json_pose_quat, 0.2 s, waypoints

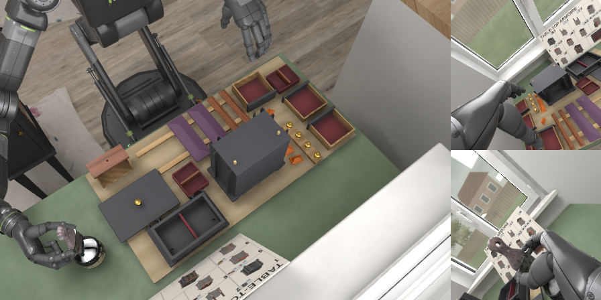R 587 -488 943, 48 88 0, 88 -48 0, 44, tips 15 16 124, 24 76 125, 6 75 125, -10 42 56, -22 41 51. L 476 84 1147, 0 0 -100, -100 0 0, 96, tips 15 12 123, 21 -106 124, 4 -106 125, -13 -107 122, -28 -104 102. Base. Camera 967 -325 1887, -34 26 -90, 59 81 1
{"right": {"position": [0.587, -0.488, 0.943], "rotation": [0.358, -0.610, -0.361, -0.608], "gripper": 0.044, "thumb": [0.015, 0.016, 0.124], "index": [0.024, 0.076, 0.125], "middle": [0.006, 0.075, 0.125], "ring": [-0.010, 0.042, 0.056], "little": [-0.022, 0.041, 0.051]}, "left": {"position": [0.476, 0.084, 1.147], "rotation": [0.000, -0.707, 0.707, 0.000], "gripper": 0.096, "thumb": [0.015, 0.012, 0.123], "index": [0.021, -0.106, 0.124], "middle": [0.004, -0.106, 0.125], "ring": [-0.013, -0.107, 0.122], "little": [-0.028, -0.104, 0.102]}, "base": [0.000, 0.000, 0.000]}

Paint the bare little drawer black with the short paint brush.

{"right": {"position": [0.588, -0.490, 0.904], "rotation": [0.355, -0.613, -0.363, -0.605], "gripper": 0.030, "thumb": [0.016, 0.031, 0.122], "index": [0.023, 0.068, 0.124], "middle": [0.006, 0.068, 0.124], "little": [-0.021, 0.040, 0.052]}, "left": {"position": [0.476, 0.083, 1.147], "rotation": [0.000, -0.707, 0.707, 0.001]}, "base": [0.001, 0.001, 0.000]}
